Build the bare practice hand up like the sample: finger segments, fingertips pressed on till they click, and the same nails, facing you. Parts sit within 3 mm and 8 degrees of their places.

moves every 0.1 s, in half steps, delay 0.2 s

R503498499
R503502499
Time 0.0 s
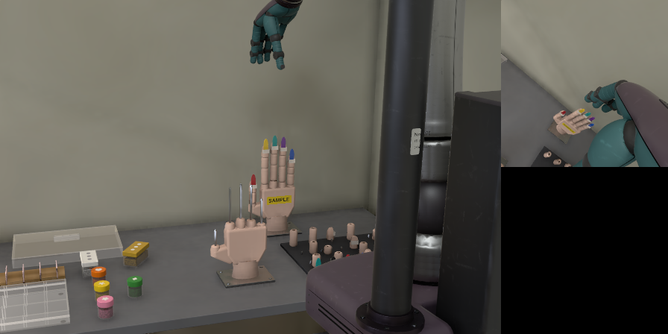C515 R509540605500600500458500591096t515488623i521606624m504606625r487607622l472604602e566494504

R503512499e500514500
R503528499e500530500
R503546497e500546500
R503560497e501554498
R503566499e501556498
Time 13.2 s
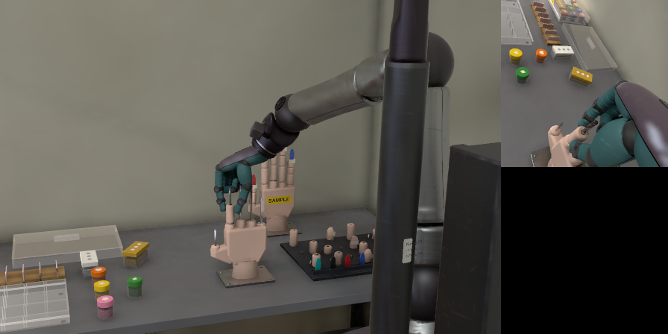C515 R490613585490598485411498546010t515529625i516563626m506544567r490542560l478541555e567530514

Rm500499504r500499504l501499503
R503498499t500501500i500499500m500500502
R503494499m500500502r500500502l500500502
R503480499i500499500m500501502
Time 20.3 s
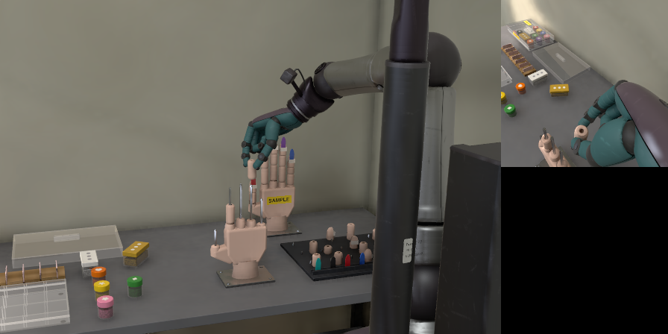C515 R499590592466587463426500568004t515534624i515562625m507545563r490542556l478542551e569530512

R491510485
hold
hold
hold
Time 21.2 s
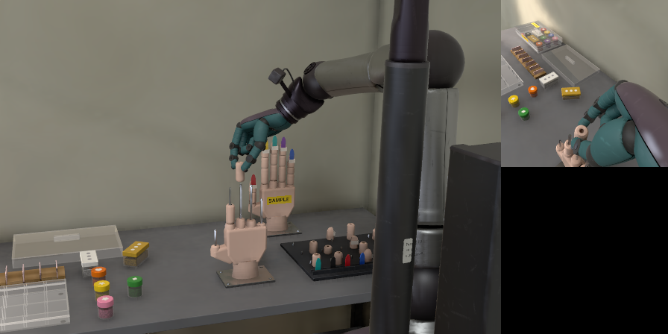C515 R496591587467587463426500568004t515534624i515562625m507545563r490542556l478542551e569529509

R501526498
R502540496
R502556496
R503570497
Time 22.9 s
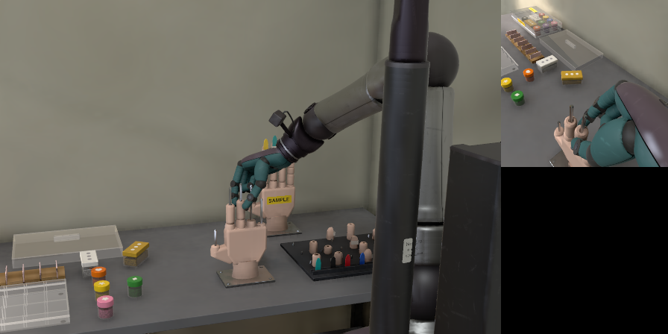C515 R496611586466587463426500568006t515533624i515563626m507545563r490542556l478542551e569531516

Rm500497504r500497503l500499504
Rt500495500i500502500m500499505r500498506l500499503
Rm499498507l501498505
Rm499501506r500500503l501500503
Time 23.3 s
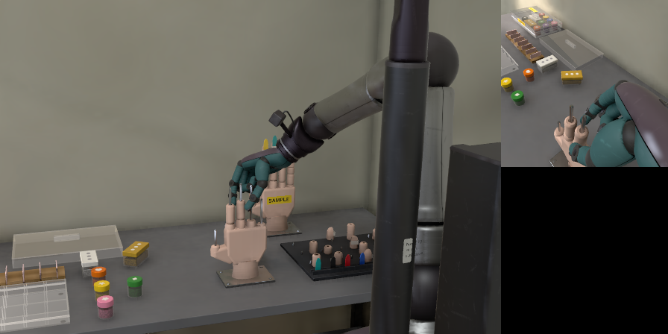C515 R496611587466587463426500568016t515525624i515569626m507543567r490540560l478541554e569531516

Rm500500503r500500502l500500503
Rm500500502r500500502l500500502
R501494498m500500502r500500502
R504486500r500500502
R509472500m500500502r500500502l501500501
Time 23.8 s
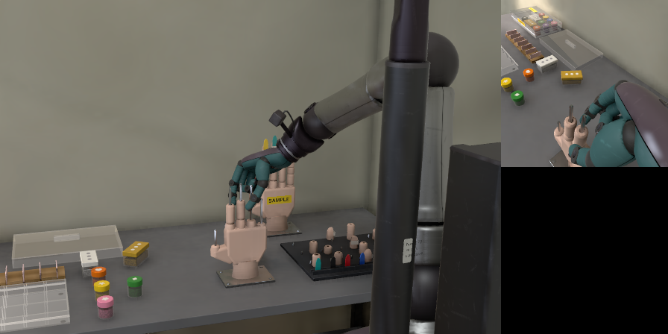C515 R496611586466587463426500568016t515525624i515569626m506543572r490540563l478540558e569531516

R530464507503502497500m500500502
R562466519504504495500l500499501
R594478536508506493500
R616496550509508491500
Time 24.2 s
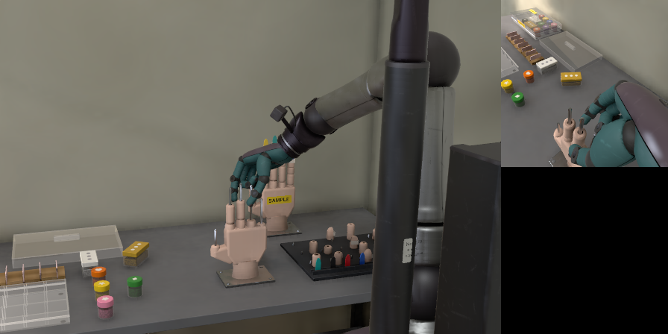C515 R498607587467587464427500568016t515525624i515569626m506543574r490540566l479540559e569530513

R625514558509510489500
R624530567509512489500
R621540572510512487500
R615546576511512485500
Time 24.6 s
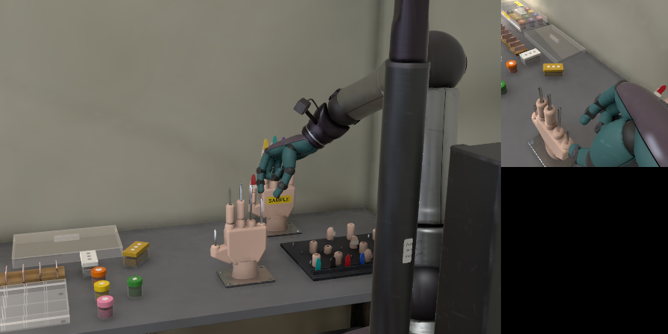C515 R516607595470590470430501571016t515525624i515569626m506543574r490540566l478539560e571530513

R611550581513514486500
R607552583513514486500
R603558588513514486500
R598560590511512485500
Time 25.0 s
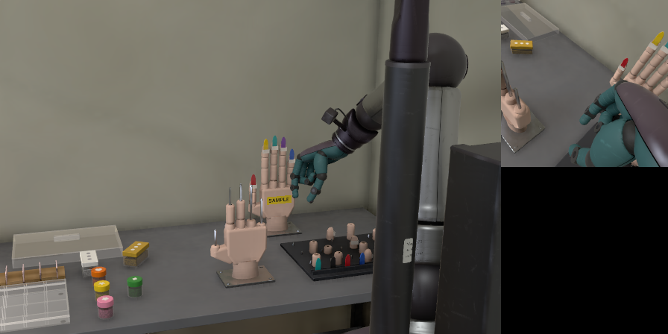C515 R534614608474594477435501576016t515525624i515569626m506543574r490540566l478539560e573532521

R592562594511512485500
R588564597510512487500
R580562595512512488500
R569562590511510490500
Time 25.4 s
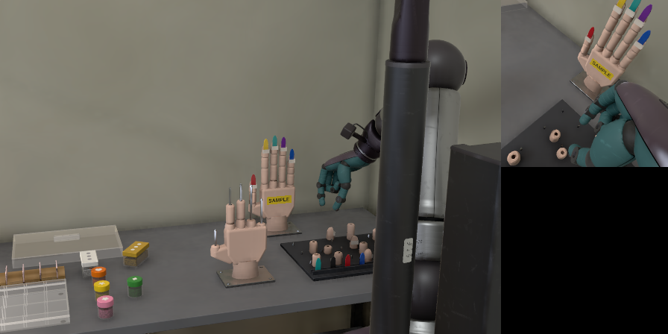C515 R550624623481597484441501581016t515525624i515569626m506543574r490540566l478539560e577537533

R553556577508508493500
R535548558
R521536536
R510522518
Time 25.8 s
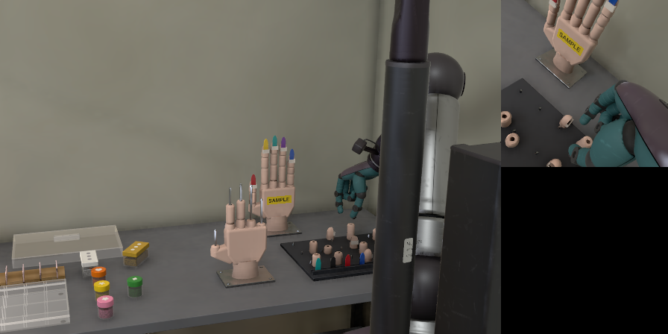C515 R561634637485598489445500584016t515525624i515569626m506543574r490540566l478539560e580543544

hold
hold
hold
hold
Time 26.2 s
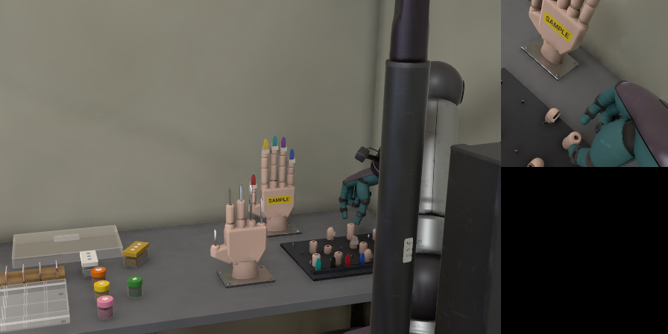C515 R562638641485598490446500584016t515525624i515569626m506543574r490540566l478539560e581545547

R501510498503502499500
R502522496
R502530496
R502530496
R499520497
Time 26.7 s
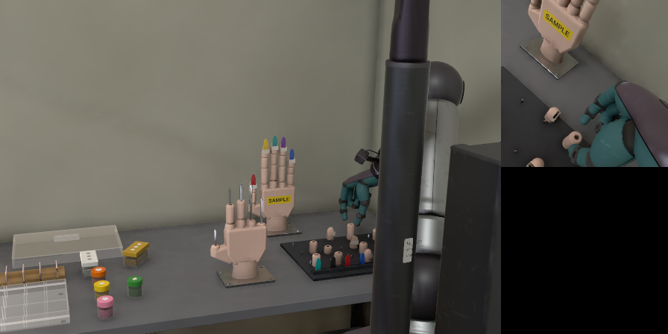C515 R563640641486599491446500584016t515525624i515569626m506543574r490540566l478539560e582546548

hold
hold
R501500498
hold
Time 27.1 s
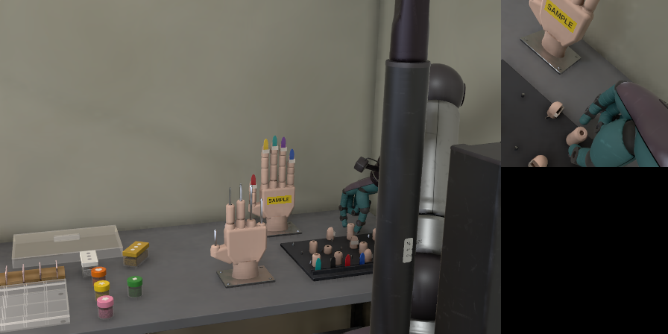C515 R563643640486599491446500584016t515525624i515569626m506543574r490540566l478539560e582546549

hold
Rt500505500i500494500
hold
Rt500505500i500493500
Rt500504500i500493500
Rt500504500i500493500
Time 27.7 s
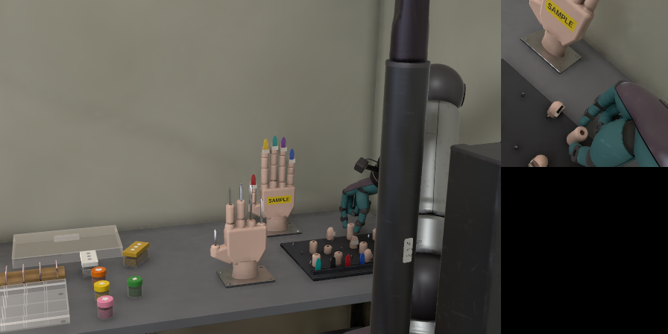C515 R563643641486599491446500584009t515529624i515564626m506543574r490540566l478539560e582547549

Rt500504500
Rt501504499i501495498m500500499
Rt501508497i502491496m500500497r500501498l501501498
R501492498t501509497i502491496r500500497l501501497
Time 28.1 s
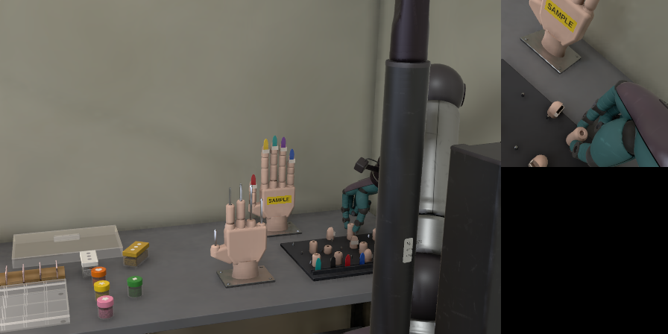C515 R563643641486599491446500584006t515531625i515560627m506543574r490540566l478539560e582547549

R499482497t501511497i502490497m500500497
R493466492m500500497r500500497l501500497
R481452483m500500497r500500497
R463438466i501490497m500500497l500500498
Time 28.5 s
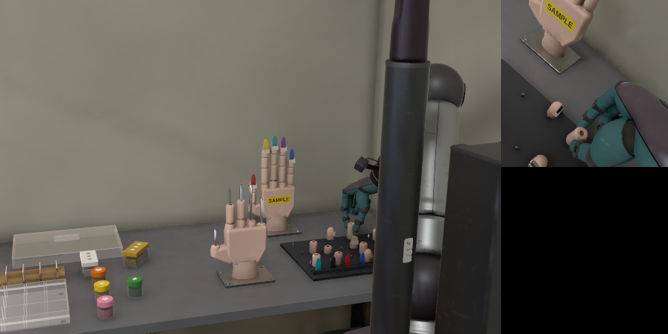C515 R562641640486599491447500584005t515531624i516559626m506543571r490540563l479540557e582546548

R442426450m500500497r500500497l500500498
R426420436
R418416428m500500497r500501497l500501498
R414416424
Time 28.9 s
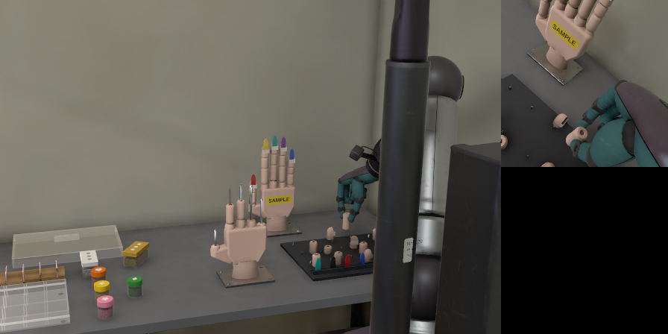C515 R556632635486599492446499584005t515531624i516559626m506544568r491540560l479540554e577540539

R413416421m500500497l500501498
R413416421m500501498r499501499
R413416421
R413418421
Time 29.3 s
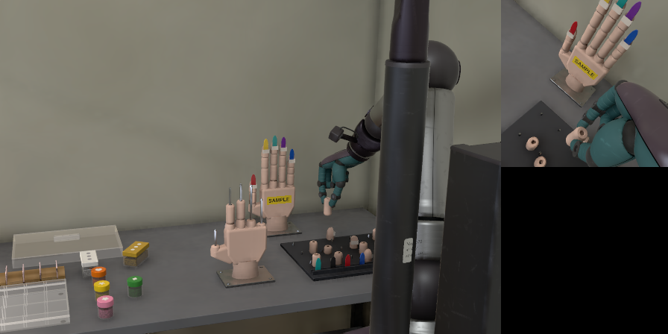C515 R541617622486599492447499585005t515531624i516559626m507544564r490541557l479541552e572533524

R413420421m500501499r500501499l500501499
R411422420
R409424420
R407426419
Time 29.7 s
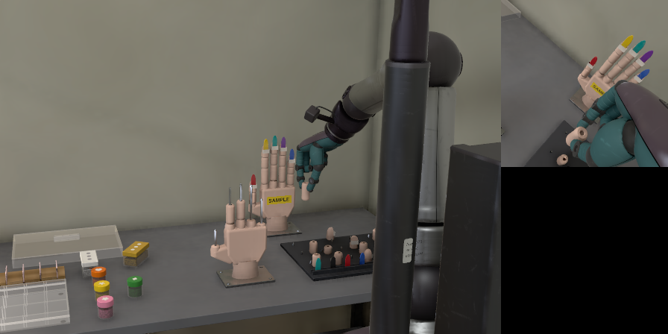C515 R528606612486599492447499585006t515531624i516559626m507545563r490542556l478541551e569530510

R405432418
R409442420
R415456425
R431472438
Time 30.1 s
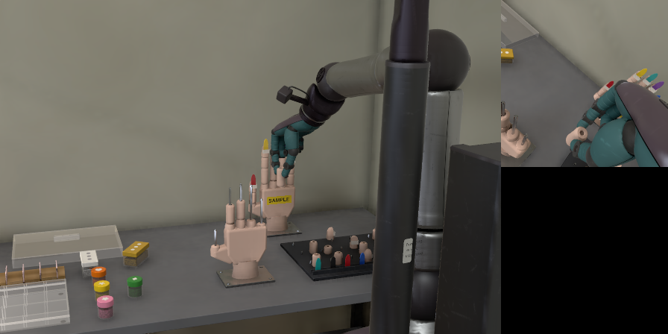C515 R513595599486599491446500584006t515531624i516559626m507545563r490542556l478542551e569529500

R451490454
R469502471
R483504484
hold
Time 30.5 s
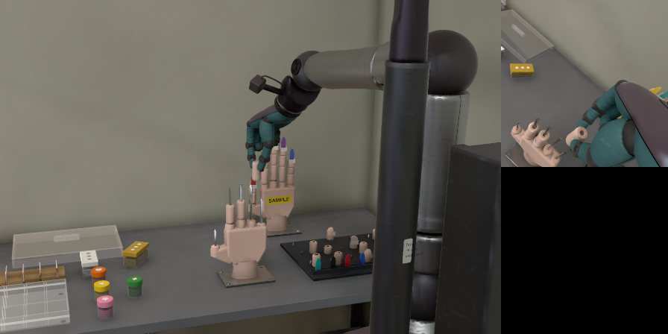C515 R502591589486599492447500584006t515531624i516559626m507545563r490542556l478542551e570529496

hold
hold
R503500499
hold
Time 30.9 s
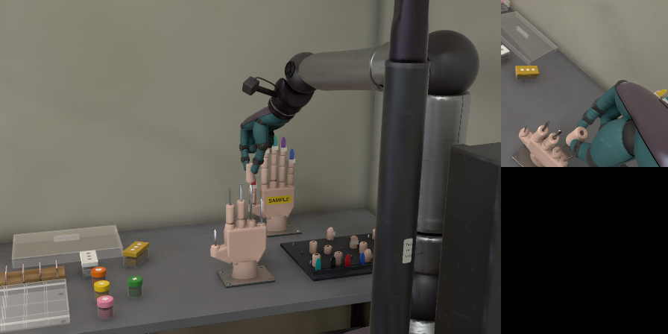C515 R501592588486599491446500584006t515531624i516559626m507545563r490542556l478542551e570529496

hold
hold
R504500500
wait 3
R504500502503500499500t502510498r500501500
R505502502504500500500
R504508502
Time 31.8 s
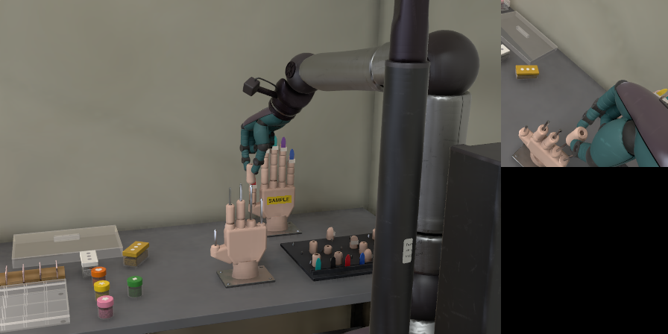C515 R501592588486599491446500584006t515531624i516559626m507545563r490542556l478542551e570529496

R504512500503500499500
R503518499
R503526499
R503542499
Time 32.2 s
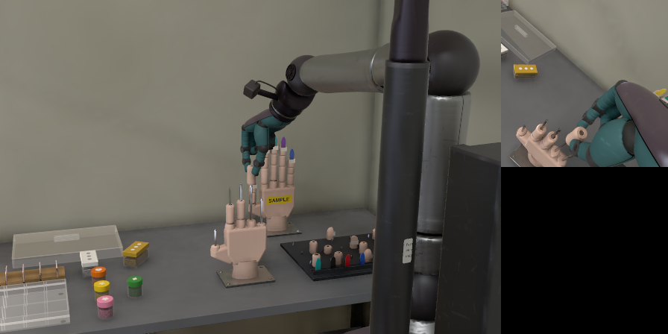C515 R501593589486599493446498584006t516531625i516559626m507545563r490543556l478542551e570529495

R503556499
R502570501
R503578499
R503570499
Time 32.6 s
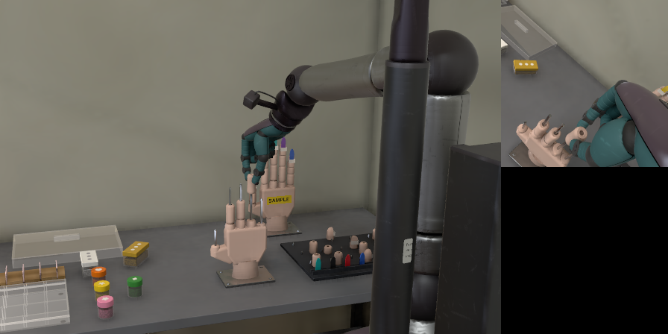C515 R502600589487599493446498584006t516531625i516559626m507545563r490543556l478542551e570529497

R503554499
R503532499
hold
hold
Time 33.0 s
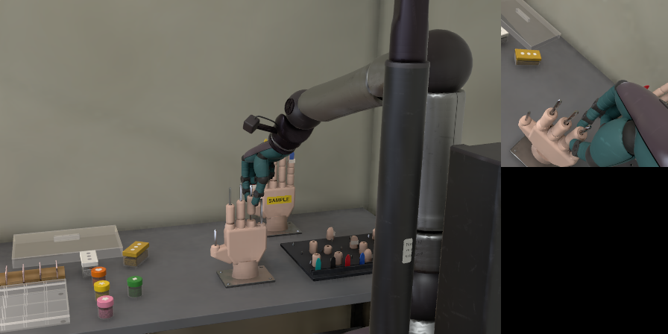C515 R502611589487599493446499584006t516531625i516559626m507545563r490543556l478542551e569529500

hold
hold
Rt500507498i501493498
Rt500502499i500497499
Rt500499500i500501500
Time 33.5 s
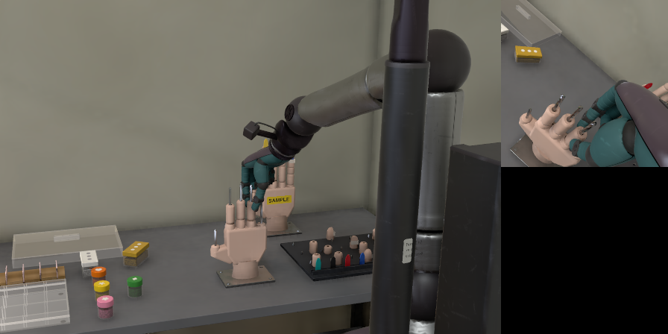C515 R502612589487599493446498584006t516531625i516559626m507545563r490543556l478542551e569529501

Rt500497500i500503500
Rt500495500i500505500
Rt499492499i499510499m500498503r500499502l500498504
Rt499496500i499507500m500499504r500498506l500499503
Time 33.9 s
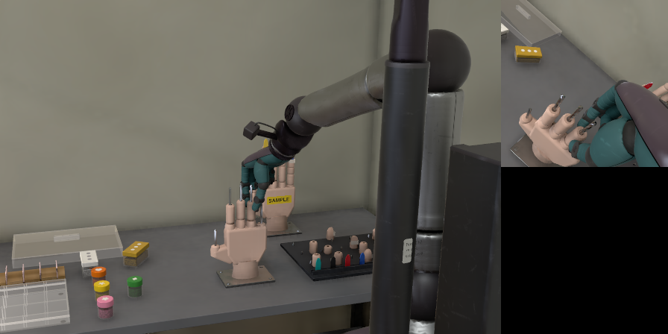C515 R502612589487599493446498584012t516527625i516563626m507545563r490543556l478542551e569529501

R500498500m500500506r500499504l501498506
Rt500501500m500500506r500499503l500499503
R501496498m500500503r500500502l500500503
R503490499t500501500m500500502l500500502
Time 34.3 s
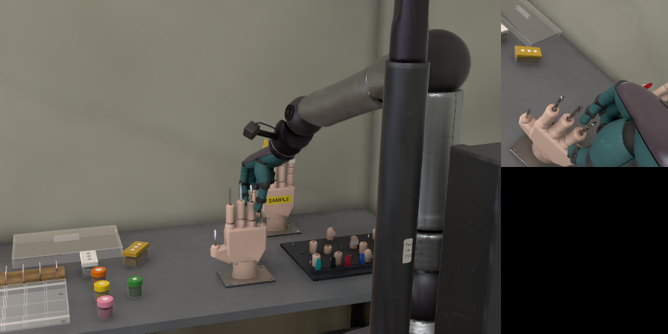C515 R502612589487599493446498584018t515524625i515569626m507544569r490541561l478540556e569529501

R504472500i500499499m500500502r500500502
R509456504500504500500r500500502l501500502
R523448517500508500500m500500502
R541454531499514502500m499500502r500500502l500500501
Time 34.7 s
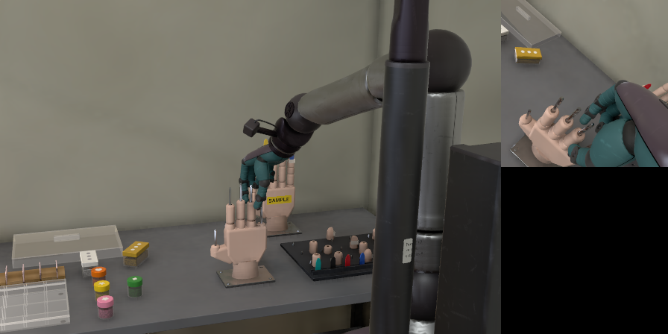C515 R502609589487599493447498585016t515525625i515569625m507544572r490541563l478540558e569529499

R564480548499520502500l500499501
R583512564499526502500m500500502
R591544570499532502500r500499501
R594566573499536502500m500500501
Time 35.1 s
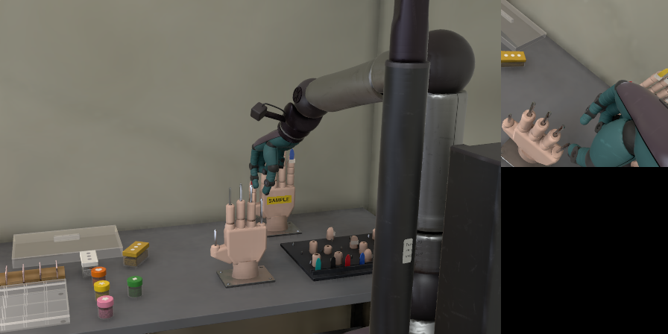C515 R510604595485599494455498589016t515525625i515569625m506544573r490541565l478539560e569529499

R591580571500538500500
R588590568498538499500
R583598564498538499500
R577602559499536502500
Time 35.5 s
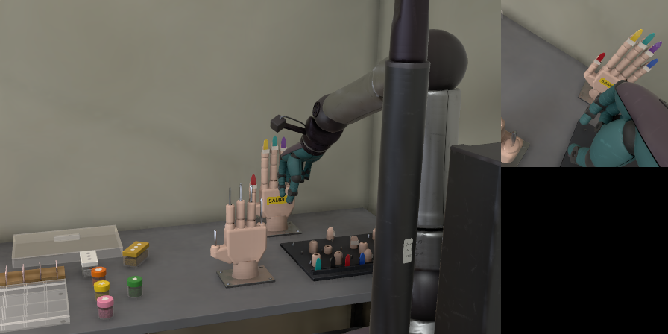C515 R524616607484599497474499596016t515525625i515569625m506544574r490540566l478539560e568529507

R569600551500532500500
R558594541500526500500
R540580527500518500500
R526562516
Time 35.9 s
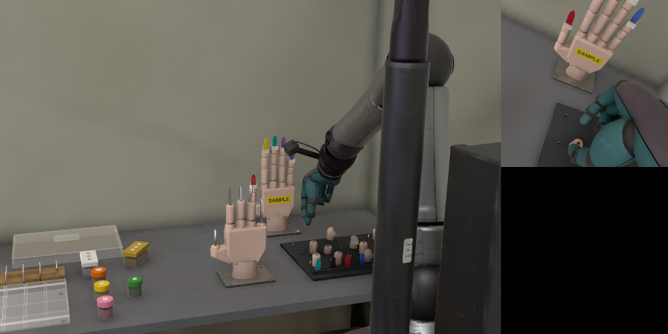C515 R535632616483599499491500600016t515525625i515569625m506544574r490540566l478539560e566531519

R514538508
hold
hold
R501502498
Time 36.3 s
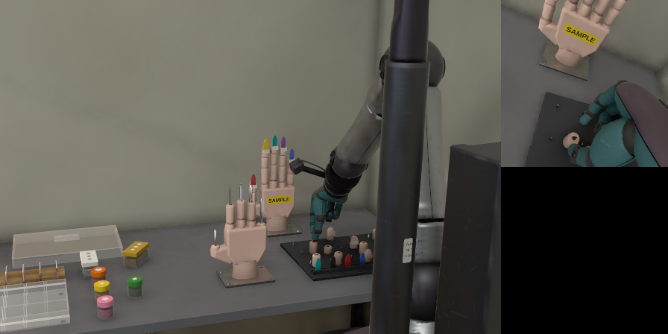C515 R538640619483598499496500600016t515525625i515569625m506544574r490540566l478539560e566533525

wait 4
R501498498
hold
hold
R500512496
R498524495
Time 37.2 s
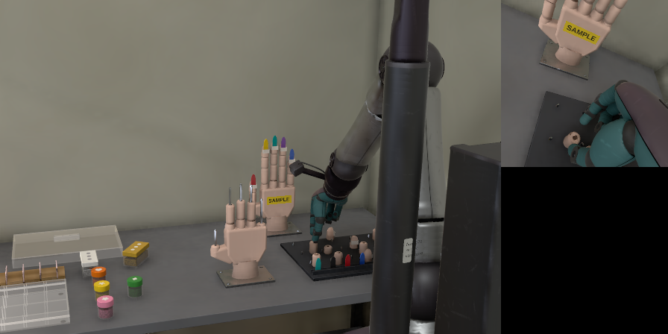C515 R538640619483599499496500600016t515525625i515569625m506544574r490540566l478539560e566533525

R498534495
R499532497
R501522498
hold
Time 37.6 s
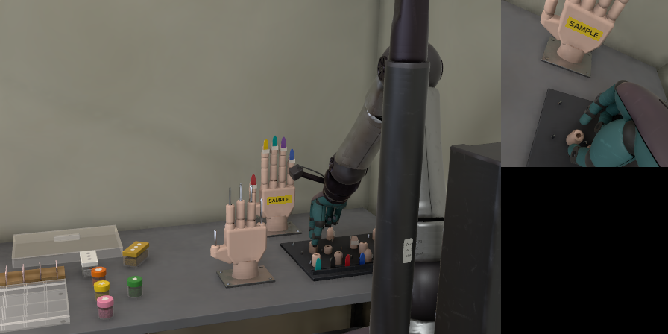C515 R538644618483599499496500600016t515525625i515569625m506544574r490540566l478539560e565534528

hold
hold
hold
Rt500506500i500497501
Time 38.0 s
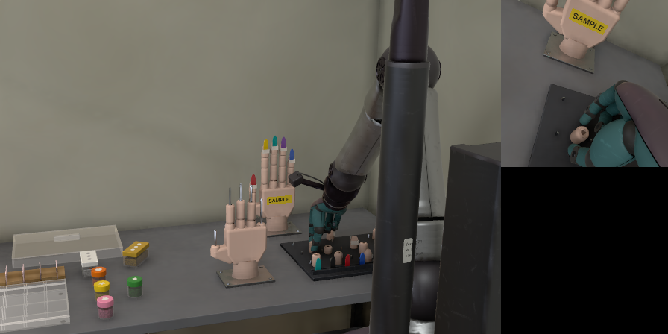C515 R538646618483599499496500600016t515525625i515569625m506544574r490540566l478539560e565535529

hold
Ri500496500
Rt499505500i500493500
Rt499505500i500493500
Rt500505500
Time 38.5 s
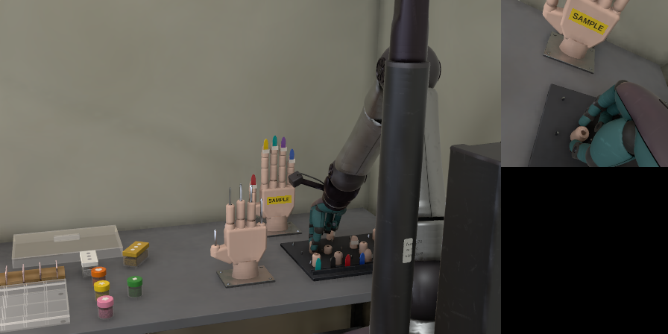C515 R538646618483599499496500600006t515532625i515563626m506544574r490540566l478539560e565535529

Rt500502499i500496499
Rt501506497i501492497m500500499r500500499l500500499
Rt501509496i502490496m500500497r500500497l501500497
Rt501510497
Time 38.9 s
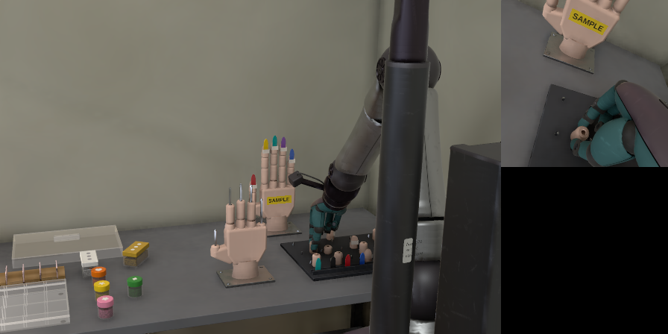C515 R538646618483599499496500600005t515532625i515561626m506544574r490540566l478539560e565535529

R501496498i501492498m500500497r500500497l501501497
R503490499m500500497r500500497l501501497
R498474495500498500500m500500497
R490450489500496500500i501491497m500500497r500500497l500500498
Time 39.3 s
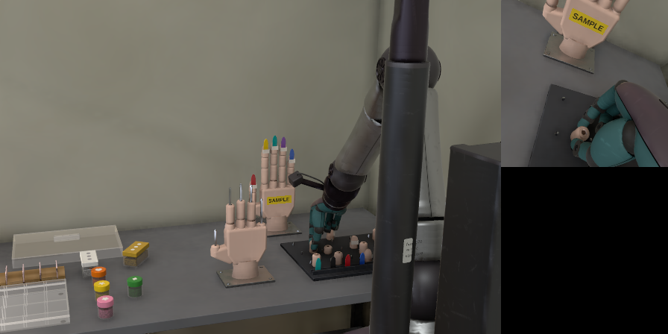C515 R538646618483599499496500600004t515533624i515561626m506544571r490540562l479540556e565535529

R474426475500492500500m500500497r500500497l500500498
R457406459500488500500
R442394443500484500500m500500497r499501498l500501498
R431390434500482500500
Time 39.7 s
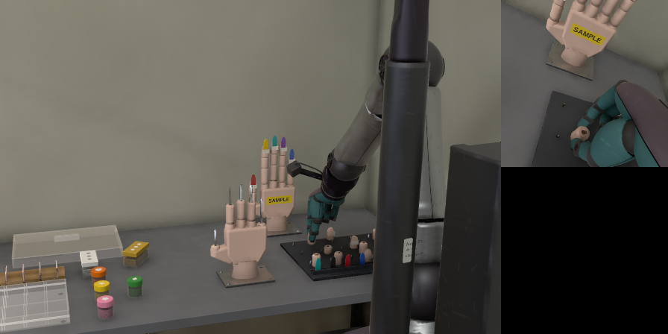C515 R534636615483599499492500600004t515533624i515561626m506544567r491540559l479540553e565532521

R426390430500480500500
R423392428500480500500m500500497r500501499l500501499
R423394428500480500500
R424394426500480500500
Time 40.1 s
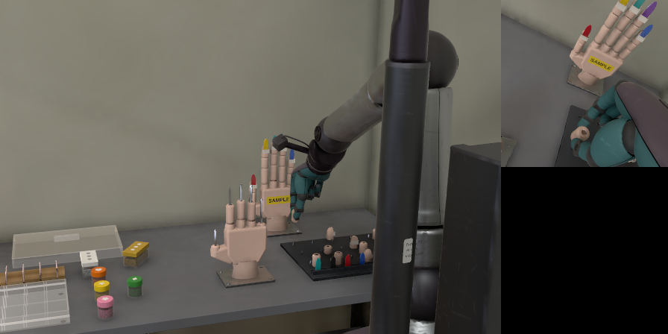C515 R523619605483599497482500598004t515533624i515561625m506544565r490541557l478541552e567529505

R426402430499482502500m500501499r500501499
R433416435499484502500
R448446450
R470482469
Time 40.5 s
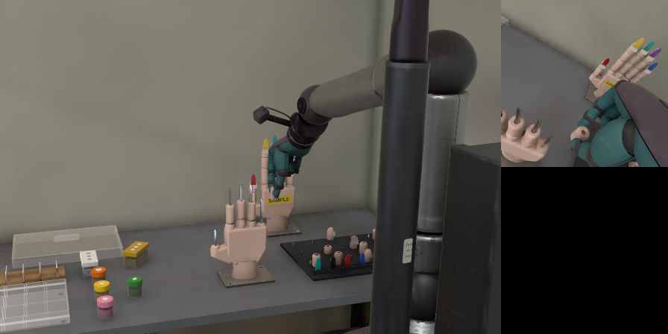C515 R510602592483599496472499596005t515533624i515561625m506545562r490542556l478541551e570529495

R487506485
R496512494500498500500
hold
hold
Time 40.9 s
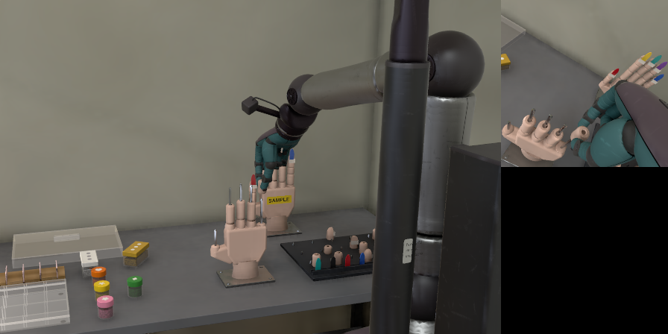C515 R507602590483599495470499595005t515533624i515561625m506545562r490542556l478541551e571529494

hold
R504506502
R504510502
R504516502502500501500
R503518499
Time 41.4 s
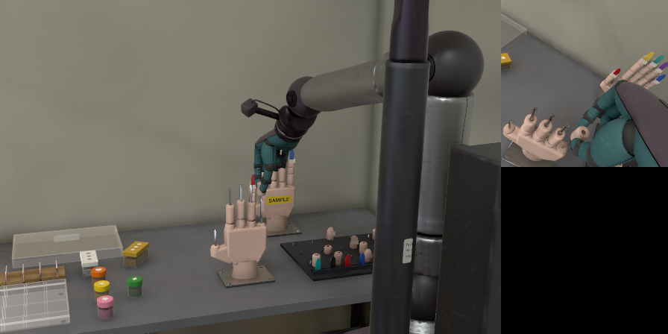C515 R507602590483599496470499595005t515533624i515561625m506545562r490542556l478541551e571529494

R503522499
R503526499
R503544499
R503560499
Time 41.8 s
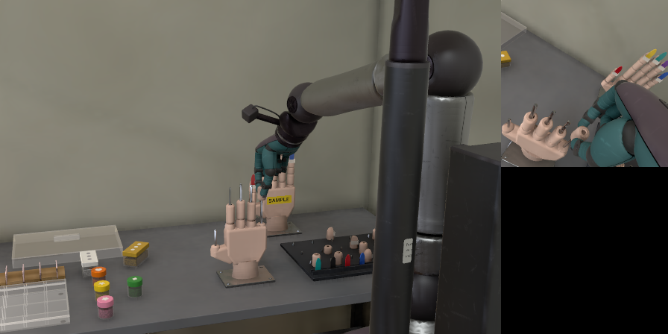C515 R507606590483599496470499595005t515533624i515561625m506545562r490542556l478541551e571529495

R503564499
R503556499
R503536499
hold
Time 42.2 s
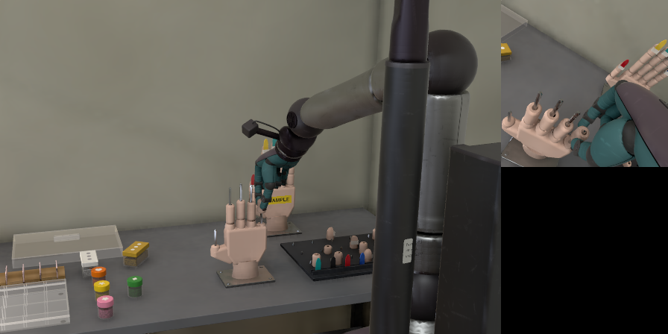C515 R507614590483599496469498595005t515533624i515561625m506545562r490542556l478541551e569529498

hold
hold
hold
hold
